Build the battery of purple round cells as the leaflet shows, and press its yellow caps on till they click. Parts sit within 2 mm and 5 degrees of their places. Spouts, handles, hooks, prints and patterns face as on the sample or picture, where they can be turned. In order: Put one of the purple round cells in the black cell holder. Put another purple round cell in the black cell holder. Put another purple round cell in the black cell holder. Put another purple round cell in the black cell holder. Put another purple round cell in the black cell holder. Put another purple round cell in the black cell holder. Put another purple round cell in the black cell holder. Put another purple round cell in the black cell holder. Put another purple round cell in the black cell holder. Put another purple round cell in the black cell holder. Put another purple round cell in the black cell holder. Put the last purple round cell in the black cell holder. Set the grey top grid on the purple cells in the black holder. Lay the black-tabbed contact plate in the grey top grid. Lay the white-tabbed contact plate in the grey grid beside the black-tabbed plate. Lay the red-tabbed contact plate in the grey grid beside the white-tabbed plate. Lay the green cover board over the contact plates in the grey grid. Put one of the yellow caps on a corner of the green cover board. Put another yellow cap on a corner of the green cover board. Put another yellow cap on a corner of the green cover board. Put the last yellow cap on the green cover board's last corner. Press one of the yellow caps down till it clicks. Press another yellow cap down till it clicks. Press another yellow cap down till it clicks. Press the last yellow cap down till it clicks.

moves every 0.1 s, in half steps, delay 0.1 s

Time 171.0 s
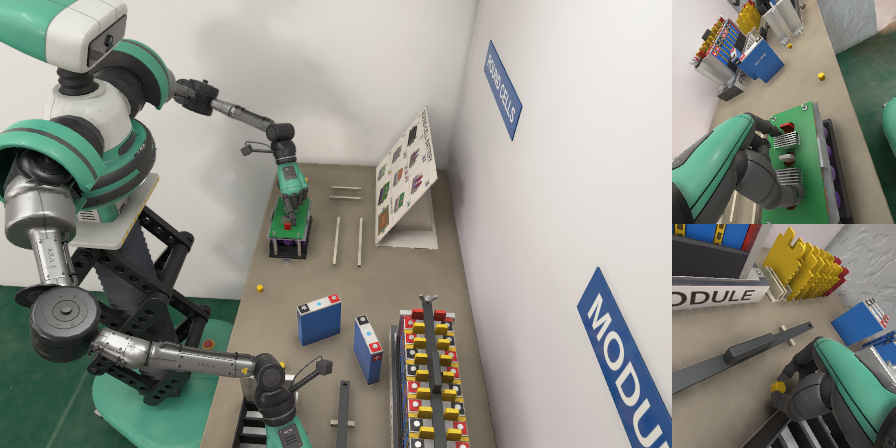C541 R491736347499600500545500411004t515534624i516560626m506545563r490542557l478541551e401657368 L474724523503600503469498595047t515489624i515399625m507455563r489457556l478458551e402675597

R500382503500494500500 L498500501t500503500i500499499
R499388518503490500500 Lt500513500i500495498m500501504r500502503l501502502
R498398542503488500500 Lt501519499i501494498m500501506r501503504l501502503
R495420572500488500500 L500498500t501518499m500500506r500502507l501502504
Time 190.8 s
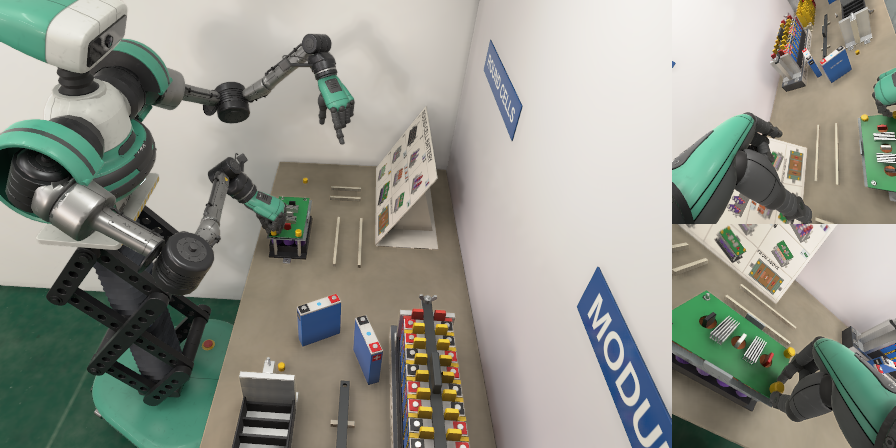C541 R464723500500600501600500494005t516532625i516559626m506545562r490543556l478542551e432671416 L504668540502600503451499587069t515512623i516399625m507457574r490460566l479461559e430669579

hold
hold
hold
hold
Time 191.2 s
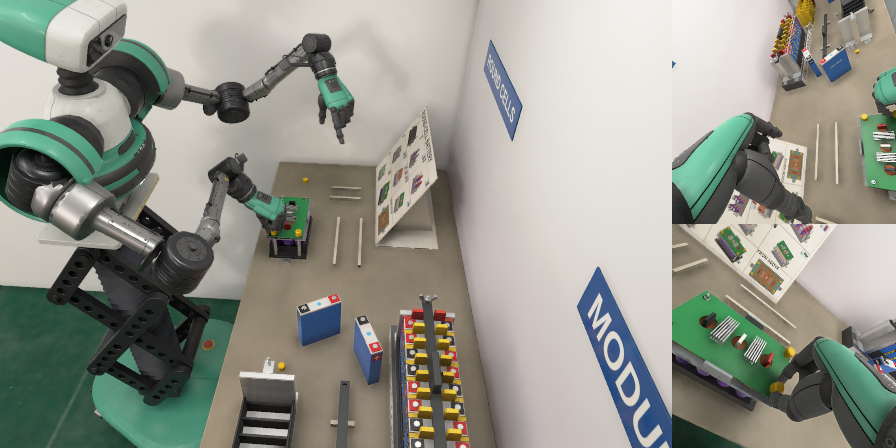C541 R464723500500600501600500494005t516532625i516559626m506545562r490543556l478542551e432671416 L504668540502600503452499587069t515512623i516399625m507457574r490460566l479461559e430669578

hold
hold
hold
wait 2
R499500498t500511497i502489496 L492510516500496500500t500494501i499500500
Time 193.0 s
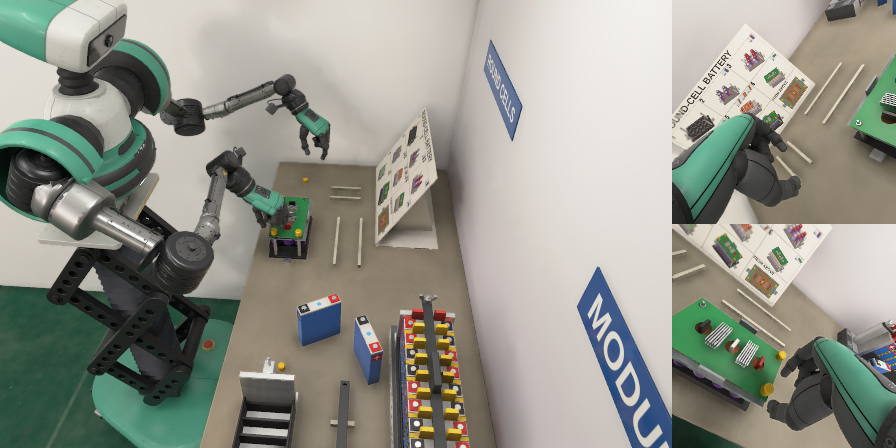C541 R464717498500600500600500494021t515521624i515572625m507543570r490541561l478539555e433669413 L490708572501600501410500544021t515478624i515428625m507457573r490460566l479461559e391688589

R512480389493500501500m500500502r500500502l500500502e471472408 L472588562500460500500t500499500i500501500m499500500r500500499l501500500
R514494385491500502500m500500502r500500501e462474406 L472590562500464500500t500495499i500505499m500500499r500500499l500500499
R514500385490500503500e455472410 L476588560500468500500t499503501i499497501m500500501r500500501l500500501
R514504385488500501500e450472417 L482574545500478500500t500502501
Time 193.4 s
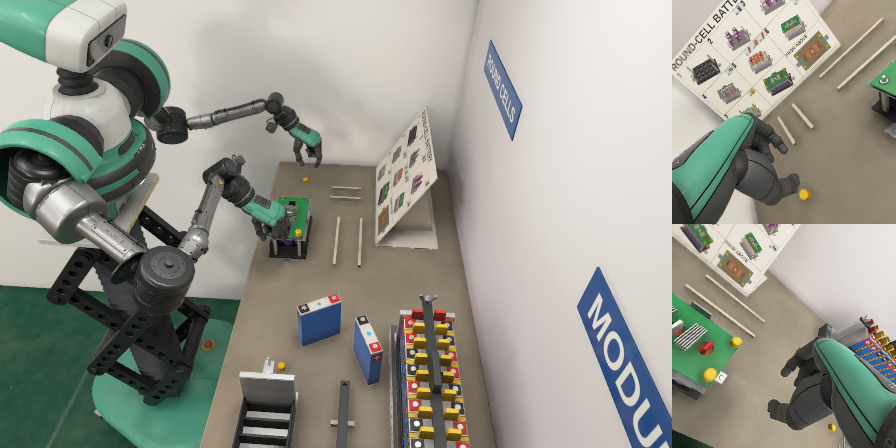C541 R467711476500600496600500494021t515522624i515572625m507543573r490540565l478539559e428663395 L484726585501600501402501518017t515476624i515431625m506457573r490460565l479461559e378693585

R514504385488500501500e446470421 L488554530500486500500
R514504385488500501500e443466427 L493530513t500501500i500499500
R514504385488500501500
R514504385488500501500
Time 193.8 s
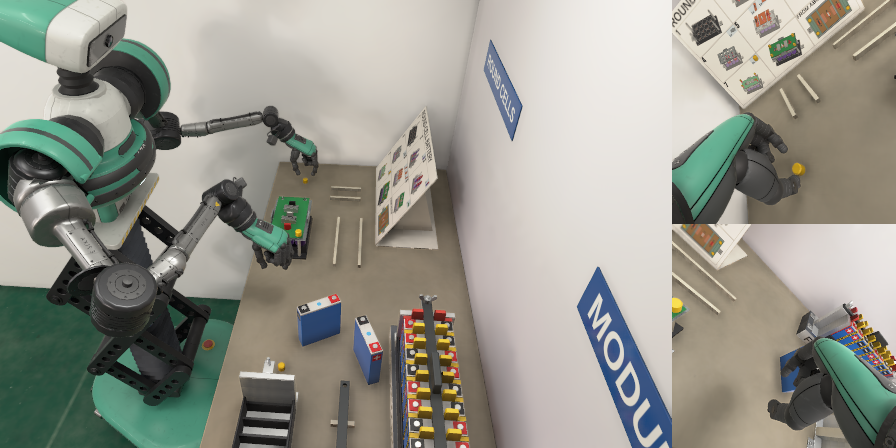C541 R470712453499599488600500494021t515522624i515572625m507543574r490540566l478539559e418656379 L481738592501600500400500507020t515478625i515428626m506457574r490460566l478461560e374695582

R514506385488500501500
R513512386490500500500
R512522389490500500500
R513540396491500502500
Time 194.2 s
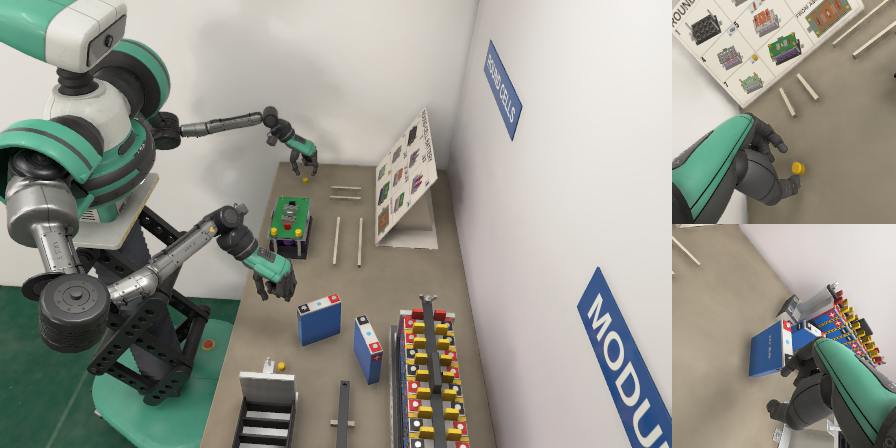C541 R473714429498598481600500494021t515522624i515572625m507543574r490540566l478539559e404651368 L481738591501600501400501507021t515478624i515428625m506457574r490460566l478461560e374695581

R511560410491500502500
R508582435e488508497
R505594464494500499500e505520506
R502584486
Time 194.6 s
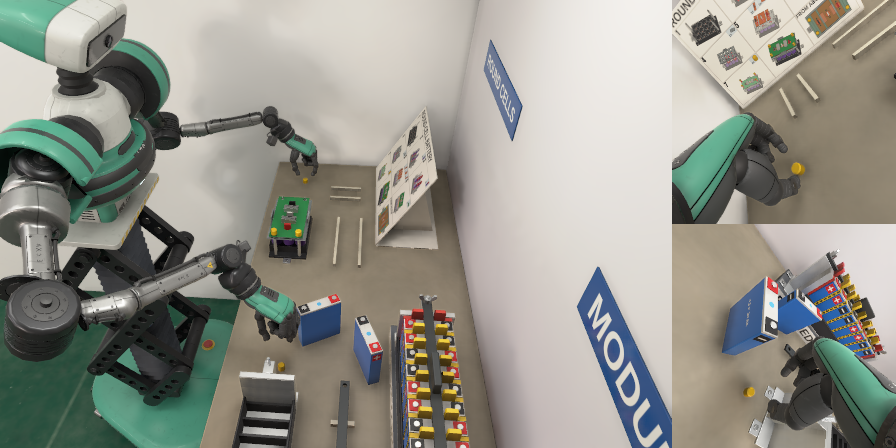C541 R475725411497597475600501494021t515522624i515572625m507543574r490540566l478539559e397650364 L481738591501600501400501507021t515478624i515428625m506457574r490460566l478461560e374695581

R500562497
R498534501
hold
hold
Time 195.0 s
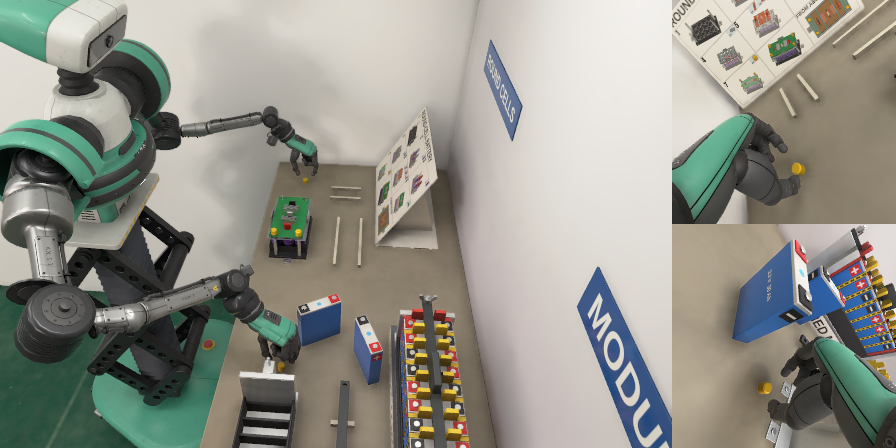C541 R475739409497596474600501494021t515522624i515572625m507543574r490540566l478539559e399654366 L481738591501600501400501507021t515478624i515428625m506457574r490460566l478461560e374695582

hold
hold
hold
R501498502
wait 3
L500512503t500495500i500505500
L500524503501500502500
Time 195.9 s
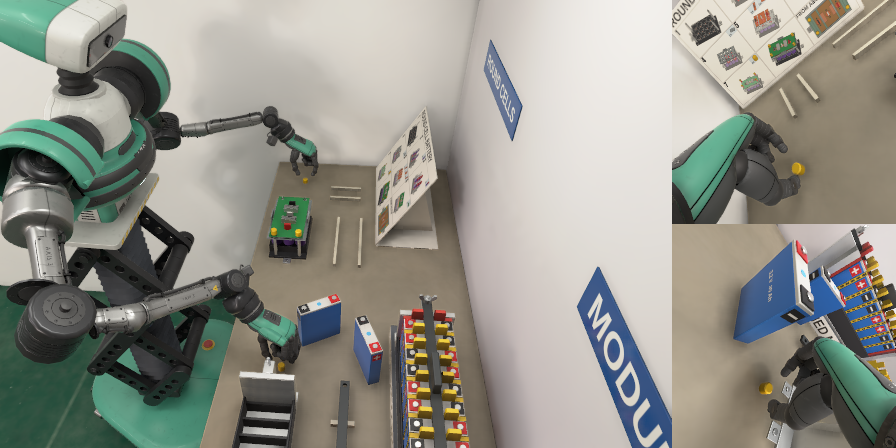C541 R476739409498596474600501494021t515522624i515572625m507543574r490540566l478539559e399654366 L481738591501600501400501507021t515478624i515428625m506457574r490460566l478461560e374695582

L498532501t500495500i500505500
L498528501t500496500i500505500
L498518501t500496500i500505500
Lt500496500i500506500
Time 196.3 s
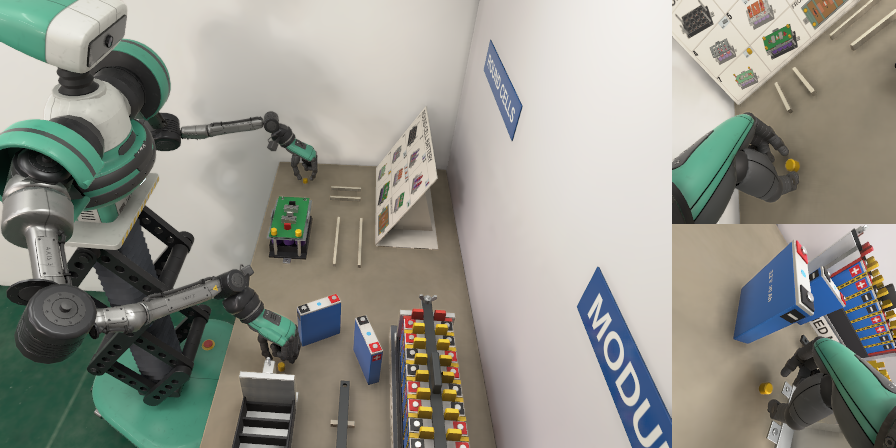C541 R476739409498596474600501494021t515522624i515572625m507543574r490540566l478539559e399654366 L481744592500600501400500507012t515472624i515434626m506457574r490460566l478461560e375696581

Lt500496500i501506500
Lt500496500i501506500
Lt499500500i500502500
Lt500496499i500505498m500500499r500500499l500500499
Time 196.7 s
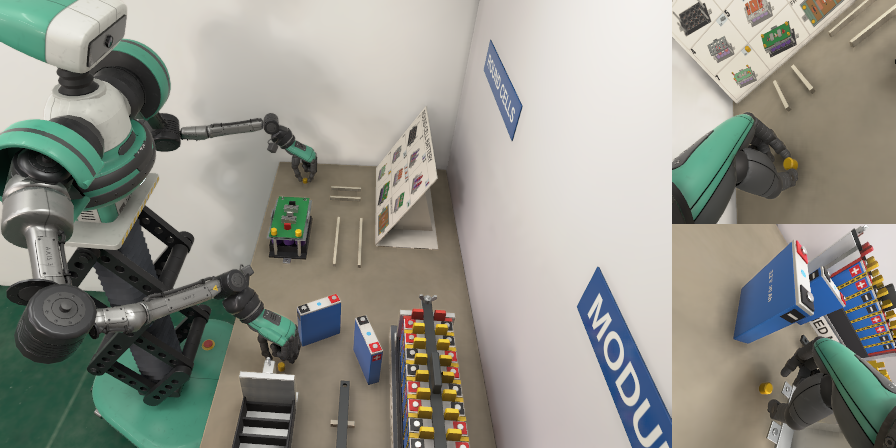C541 R476739409498596474600501494021t515522624i515572625m507543574r490540566l478539559e399654366 L481744592500600501400500507006t515469625i516440626m506457574r490460566l478461560e374696580

Lt501491497i501509496m500500497r500500497l501500497
Lt502488496i502511496
L500496497m500500497r500500497l501499497
L499484493501498502500t501488497m500500497r500500497l501500497
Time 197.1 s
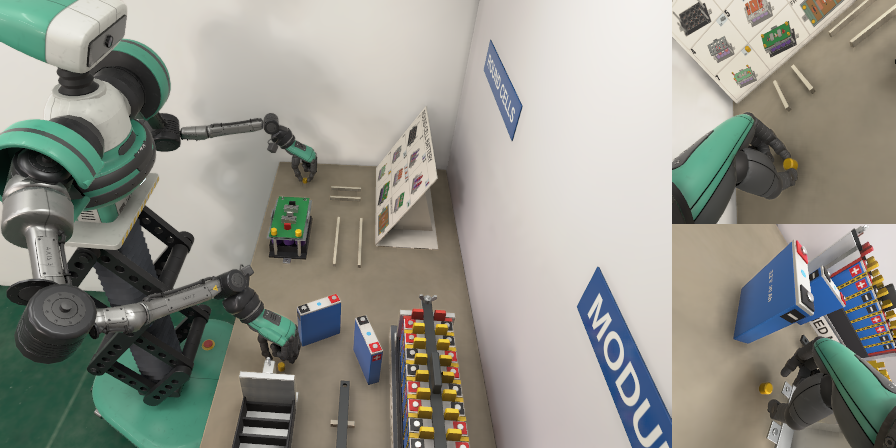C541 R476739409498596474600501494021t515522624i515572625m507543574r490540566l478539559e399654366 L481744592500600501400500507004t515468624i516441625m507457572r490460564l479461557e374696580

L501470484501496502500t501489497m500500497r500500497l500500498
L502458460500490500500i502511496m500500497r500500497l500500498
L504454436500484500500
L504454418500476500500m500500497r500499497l500499498
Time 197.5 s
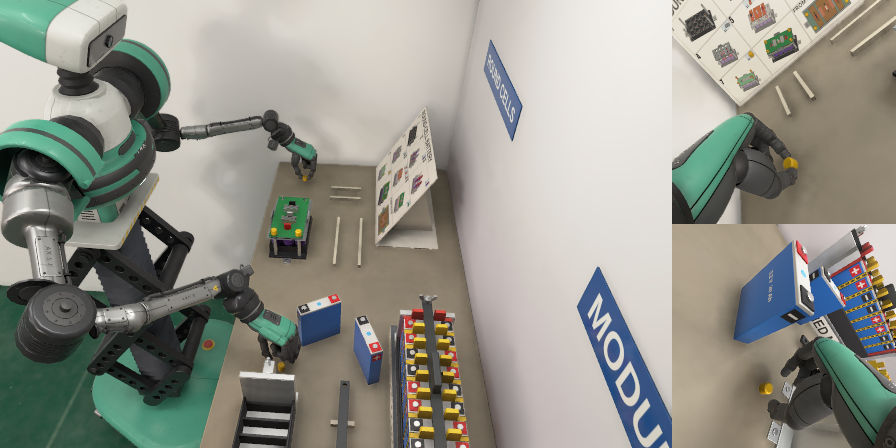C541 R476739409498596474600501494021t515522624i515572625m507543574r490540566l478539559e399654366 L481739588499600502400499504004t515468624i516441625m507456568r490460560l479461555e374696580

L504454411500472500500
L505456405500470500500m500500497r500499498l500499498
L505458405500468500500
L505460405498468501500m500499498r499499499l500499499
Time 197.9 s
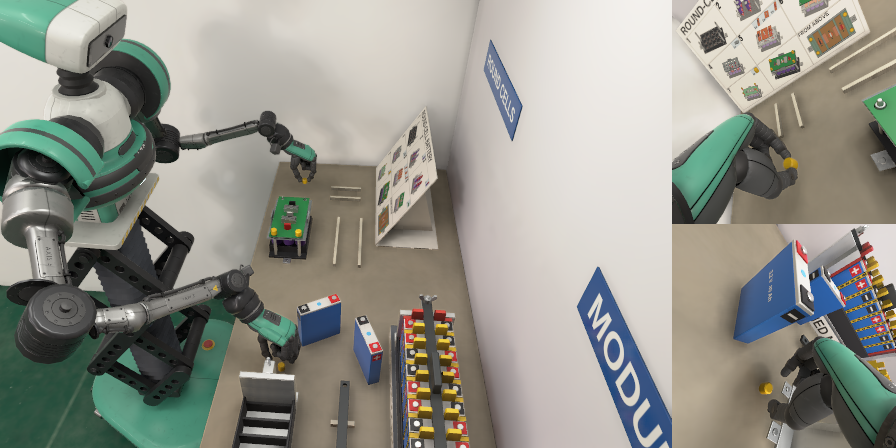C541 R476739409498596474600501494021t515522624i515572625m507543574r490540566l478539559e399654366 L482730571500600502401500485004t515468624i516441625m507456565r490459558l479459552e376701571

L505460405500468500500
L504464408500472500500
L504468414500476500500m500499499r500499499e539504465
L503480432500484500500e533500484
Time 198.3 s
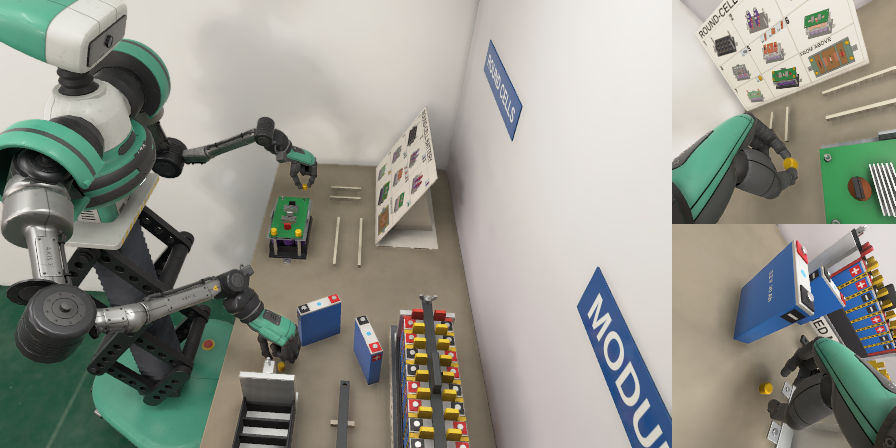C541 R476739409498596474600501494021t515522624i515572625m507543574r490540566l478539559e399654366 L483722551500600502407500463004t515468624i516441625m507455564r490458557l478458551e383705558

R500500500 L502492453500492500500e521500488
L500502474
L500500490498500501500
hold
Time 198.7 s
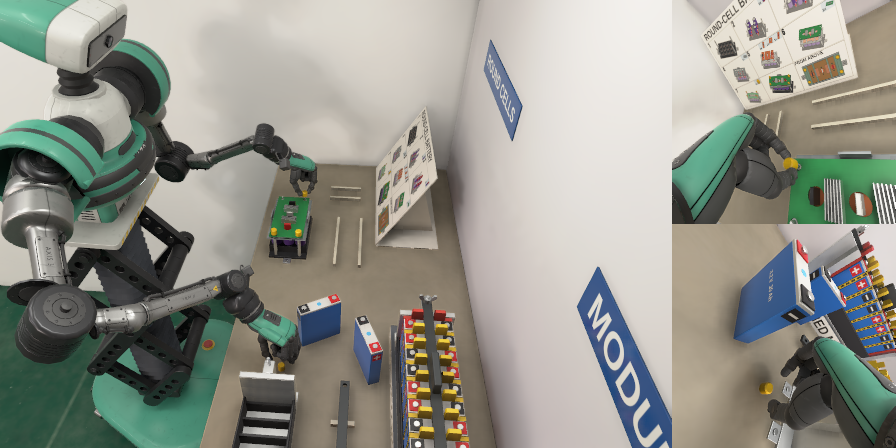C541 R476739409498596474600501494021t515522624i515572625m507543574r490540566l478539559e399654366 L484720540500600502410501456005t515468624i516441625m507454563r490458556l478458551e387705555

hold
R500510500t500502500i500498500 L501500504
R500524500t500504500i500496500 L502502506499500498500
R500530500t500504500i500496500 L501508504
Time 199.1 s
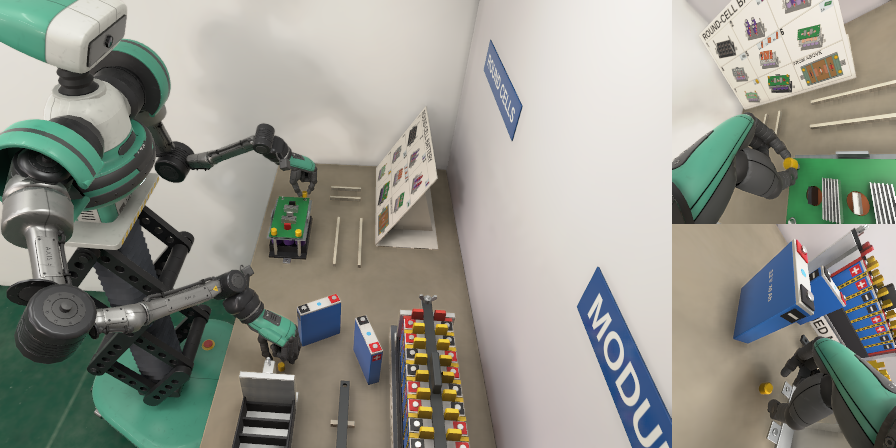C541 R476739409498596474600501494020t515522624i515572625m507543574r490540566l478539559e399655366 L484720540499600501410500456005t515468624i516441625m507454563r490458556l478458551e388705555

R501526502502502499500t500504500i500496500 L498512501
R500516500t500504500i500496500 L500514500
Ri500496500 L500512500
Rt500503500i500496500 L500508500
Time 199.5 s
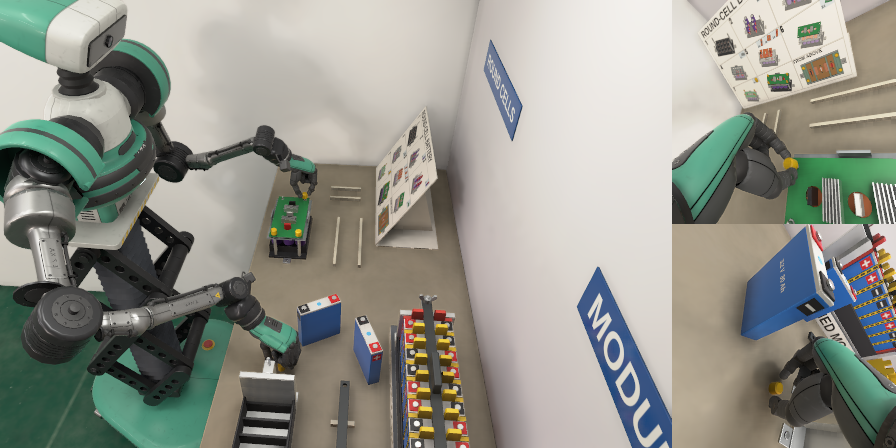C541 R476745409498597474600500493013t515527624i515567625m507543574r490540566l478539559e400657368 L484722541500600501410500456005t515468624i516441625m507454563r490458556l478458551e386706555

Rt500504500i501496500
Ri501495500
Rt500504500
Rt500504500i500495500
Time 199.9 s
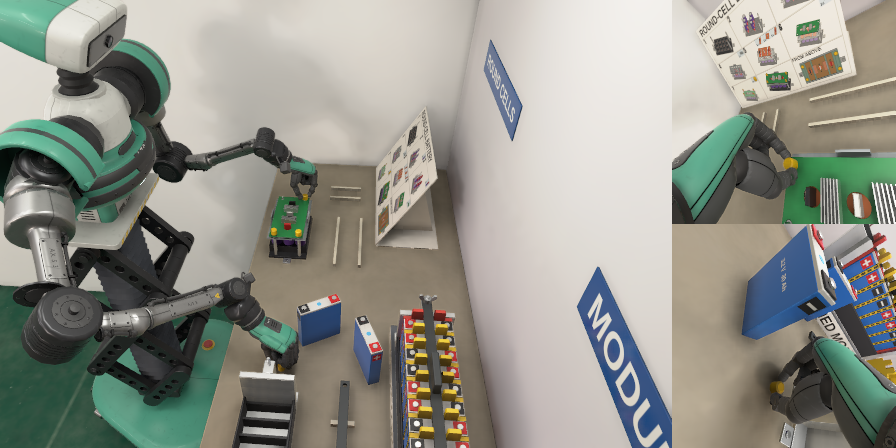C541 R476745409498597474600500493006t515531624i516562625m507543574r490540566l478539559e400657368 L484723541500600501410500456005t515468624i516441625m507454563r490458556l478458551e386706555

Rt500502499i500497499
R500496500t501506498i501493498m500500498r500501498l501501498 Lt502492498i501508498
R500478500t501511496i502490496m500500497r500500497 L500500500t500497499i500503499
R501454502m500500497r500500497l501501497 L500502500t500501500i500499500
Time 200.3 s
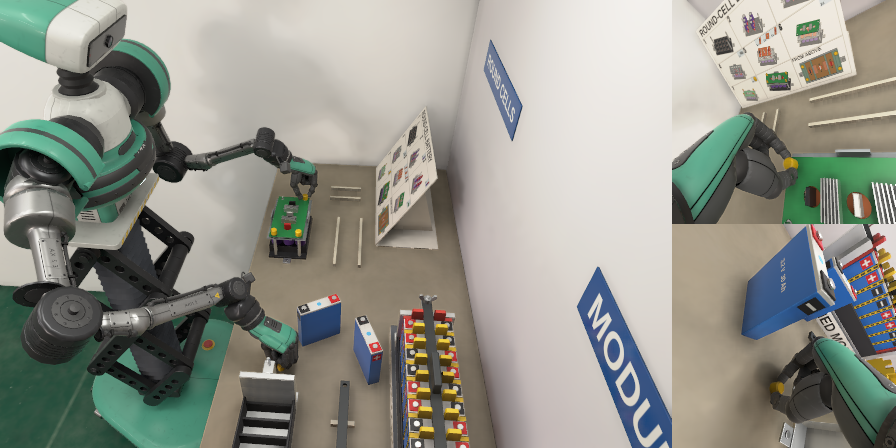C541 R476744409498597474600500493004t515532624i516560625m507544573r490540565l479539558e400657367 L484723541500600501410500456005t516468624i516441625m507454563r490458556l478458551e386706555

R499424506500496500500t501511497i502490497m500500497r500500497 Lt499501500
R497404512500492500500m500500497r500500497l500500498 L498498501t500502500i500498500
R497402538500486500500m500500497r500500497l500500498e496464488 Lt500502500i500498500
R496414566501480502500i501489496m500500497r500500497l500500498 L500496500t500506500i500493500m500500502r500501501l500501501
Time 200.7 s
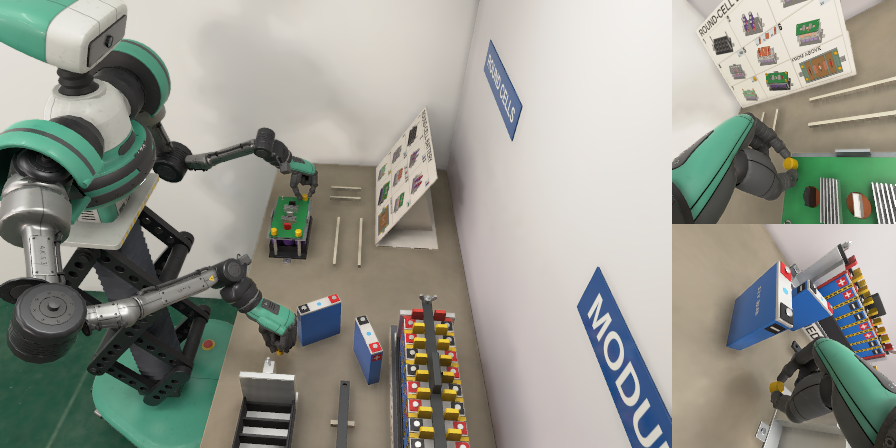C541 R476731410499597474600500496003t515533624i517560625m507544570r490540562l479540556e397652365 L484723541500600501410500456008t516470624i516439625m507454563r490458556l478458551e386706555

R494438593500474503500 L500496500i499493500m500499504r500503503l500502504
R492460607498470501500m500500497r500501497l500501498 L500494500i499494500m500501506r500501506l500501503
R491480616500468500500 L501482502m499500506r500501505l501502503
R491488616500468500500i501490497m500500497l500501498e557518537 L501464507l501501504
